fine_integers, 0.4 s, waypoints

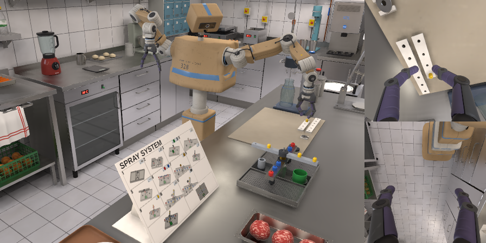R 286 -192 290, 0 0 -100, 0 100 0, 126, tips 0 -74 146, 0 74 147. L -9 709 85, -10 2 -100, -26 -96 0, 28, tips 0 22 146, 0 -22 147. Base. Camera 1793 1071 774, -76 -51 -40, -56 83 1
28592,-19184,28975,-16,-31415,9,12610,0,-7438,14612,0,7363,14674,-864,70934,8450,-31011,4148,1524,2779,0,2236,14567,0,-2202,14684,0,0,0

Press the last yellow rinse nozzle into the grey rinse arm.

28473,-19185,29002,-17,-31413,15,12610,0,-7436,14613,0,7360,14675,-957,70949,8456,-31002,4144,1515,2770,0,2307,14532,0,-2270,14614,-5423,19,1
